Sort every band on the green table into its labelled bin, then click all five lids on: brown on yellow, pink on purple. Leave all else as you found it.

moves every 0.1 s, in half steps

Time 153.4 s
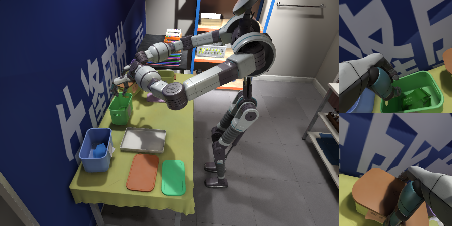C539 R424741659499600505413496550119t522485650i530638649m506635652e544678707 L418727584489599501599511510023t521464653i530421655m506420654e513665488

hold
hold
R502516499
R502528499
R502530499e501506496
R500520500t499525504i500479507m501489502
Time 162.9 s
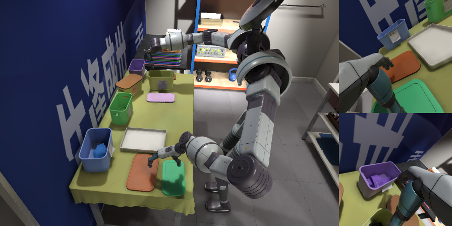C539 R463730715500600503460498591119t522475645i530641647m506641648e587656686 L503764453496600500600504500119t521525646i530359647m506359648e572657360

R558508600500518500500 L572530444
R561520598500518500500 L557522456
R563538589500520500500 L542516470499500498500
R565558574501520502500 L521508484
R565574557501520502500e522502504
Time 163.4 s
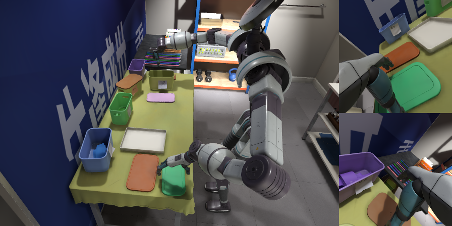C539 R479739737500600502476498597119t522475645i530641647m506641648e595655688 L514768444497600500600503499119t521525646i530359647m506359648e582651356

R562590539502520499500
R555594520502520499500
R551602505500518500500 L500502500
R547596498500516500500
R536576497500512500500
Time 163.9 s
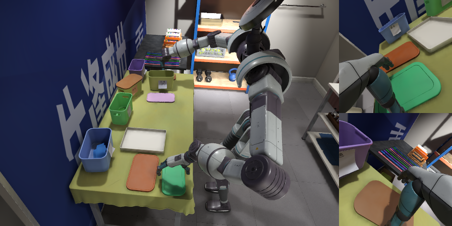C539 R492763741500600502492498600119t521475645i529641647m506641648e598661687 L514768444497600500600503499119t521525646i530359647m506359648e582651356

R524554496500508500500
R512526499
hold
R500500500502500499500
R500500500
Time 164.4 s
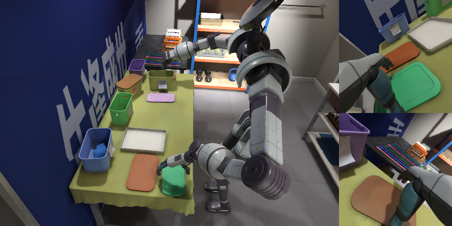C539 R495768740500600502494498600119t521475645i529641647m506641648e598664686 L514768444497600500600503499119t521525646i530359647m506359648e582651356

hold
R501502502 L500504500
R500518500 L501518502
R500536500 L501534502
R498544499 L499542502
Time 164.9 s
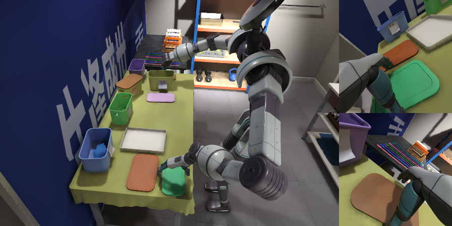C539 R495773741500600502494498600119t521475645i529641647m506641648e596666685 L514773445497600500600503499119t521525646i530359647m506359648e581654356

R496538499t500501501i500498501m500499501 L496538501t500498501i500503502m500501501
R498524501t500505503i500494503m500495503 L499526502t500495503i500507504m500504503
R500512500m500495503 L500512500i500507504
Ri500496503m500495503 L502502499i500507503m500505503
Rt500504502i500497502m500495503 Lt500494503i500504502m500505503
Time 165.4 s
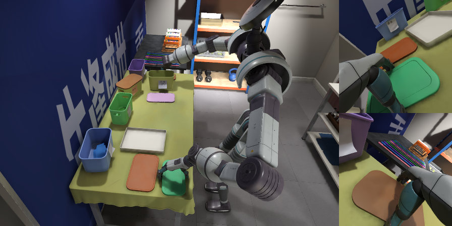C539 R494777741500600502494498600119t521479648i529636650m506636651e594669684 L514777445497600500600503499119t521521648i530366651m506363651e579657358

Ri500496503 Li500501501m500505503
Rt500504502 Lt500497501i500501501m500501500
Rt500501500i500499500m500498500 Lt500494501i500504501m500502499
Rt500505501i500497500m500497500 Lt500491502i500507502
R504504499t500508502i500495501m500496500 L499504498m500502500
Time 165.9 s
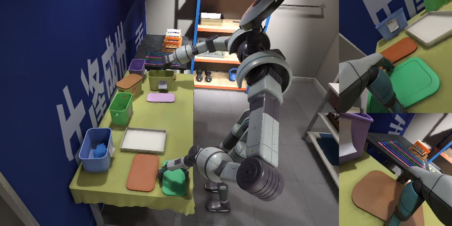C539 R494777741500600503494497600119t522480648i529633651m506635652e594669684 L514777445498600500600502499119t522520649i530367652m506365651e580657358

R522500505498494501500t500510503 L504500491500494500500t500490503i500507502m500503501
R545500513498488501500i500494502m500496501e541466520 L509498481500486500500
R570500521500484500500t498507501i500493502 L517498471498476501500
R587500522500480500500t497506501 L525500462498470501500
R595500522500476500500 L530500457500468500500
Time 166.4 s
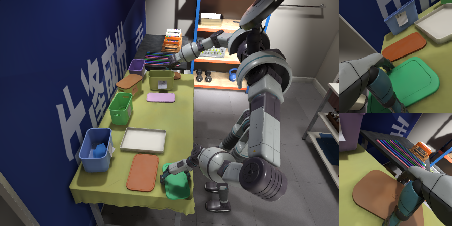C539 R509776744500600502482498598119t523483649i530634651m506635652e605661689 L518777438498600499599502517119t522518649i530366651m506365651e582656357

R596500520500474500500 L531500452500466500500
R593500516500474500500 L532500450500466500500
R593500515500474500500 L532500450498466501500t498493502i499509503e509486494
R595500514500474500500 L531502452498466501500
R594500512498474501500 L529502455498466501500
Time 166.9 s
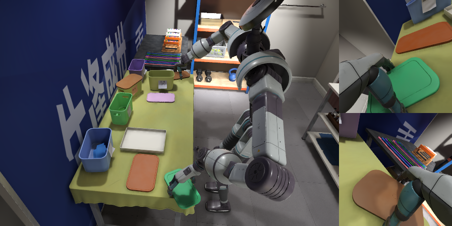C539 R532776748499600502460497592119t522483649i530634651m506635652e621646693 L526777426498600499589502546119t521518649i530367652m506365652e585653355

R595500514498472501500 L528500457498466501500
R593500515500472500500 L523500463500470500500
R593500515500472500500 L518500473499478498500
R589500514500474500500 L511500480498484499500t501494502i500506502
R573502511498480501500 L506500490t500498500i500502500m500501500
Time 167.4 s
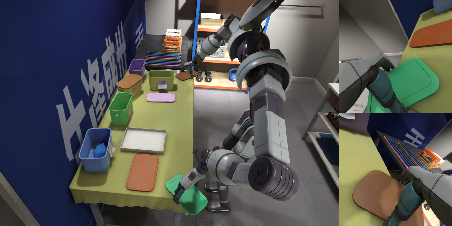C539 R555776752498600502440497580119t522483649i530634651m506635652e629632694 L531777418498600498577503564119t521519649i530367652m506366652e587651354

R552502507498484501500t499504501i500494502 L503500497500498500500t500501500i500499500m500499500
R528502505t500501500i500498500m500499500 L501500498m500499499
R511500503t500499500i500501500m500501500 L503500497t500501499i500499499m500499499
R502500501m500501499 Lt500501499m500498499
R502500501t500499499i500501499m500501499 Lt500503498i500497498m500496498
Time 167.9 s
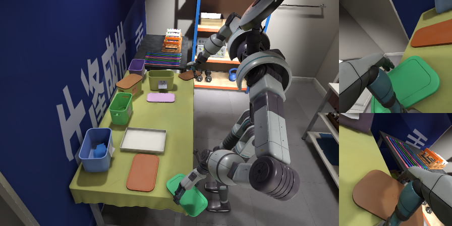C539 R560776752498600501436498577119t522481649i530636651m506636651e631629694 L532777418498600498577503564119t521521648i530365651m506364651e588650354

Rt500499499i500501499m500501499 Lt500505496i500493495m500494496
Rt500497497i500503497m500503498 Lt500504497i500494496m500495497
Rt500495497i500505497m500505497
R500500500
Rt500497499m500503498 Lt501501500
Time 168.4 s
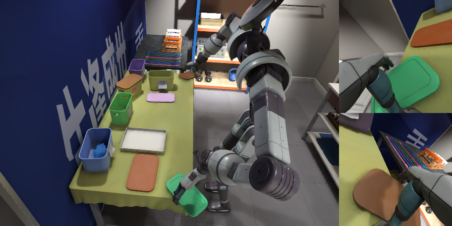C539 R561776753498600502436498577119t522476645i530640647m506641648e631629694 L532777418498600498577503564119t521525645i530359646m506358647e588650354

R501500502 L500502500
R501504502497500503500t500499500 L501506498505500503500
R501510504492500508500 L503512497510500506500
R501514504488500509500 L505514495512500507500
R503512503491500506500 L503512497510500506500
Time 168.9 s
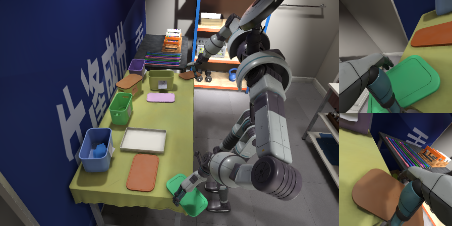C539 R561778753493600496436499577119t522475645i530641647m506642648e631631694 L532779417495600504577501564119t522526645i530359646m506358647e589649354

R502510501 L501508498
R502508501498500501500 L500506500
R500504500t500501500 Lt500499500
R498500499t500504503i500496503m500496503 L499500502t500496502i500503502m500503502
R497500497t500508505i500493505m500493505 L499500502t500492505i500506505m500507505
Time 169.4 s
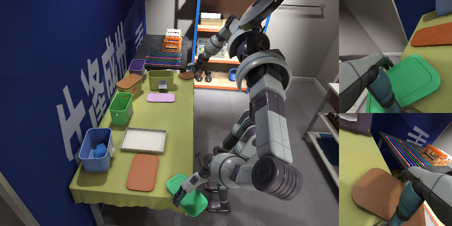C539 R561779753493600494436500577119t522476647i530640648m506640649e631633694 L532780417494600506577501564119t522524646i530360647m506359648e590649353

Rt500510506i500490506m500490506 L497500503t500490506i500510506m500510506
R499500498t500506503i500493504m500494503 Lt500490505i500511506m500511505
Rt500501500i500496501m500494503 Lt500500499i500504501m500502501
Rt500510503i500491503m500499499 Lt501491502i500507502m500500499
Rt500517505i500489504m500498500 Lt500485504i500511504m500501499
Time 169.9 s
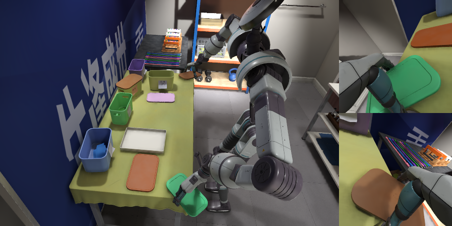C539 R560779753492600495436499577119t521477648i530635651m506632653e631632694 L532779417493600505577502564119t521522648i530364651m506366652e589649354

Rt500523507i500487504m500498499 Lt500480506i500512504m500504500
Ri500488504
R499506498t500509503i500495502m500499500 Lt501482505m500503501
Rt500499499i499500500m500500501
Rt500498499i500501500m500501500
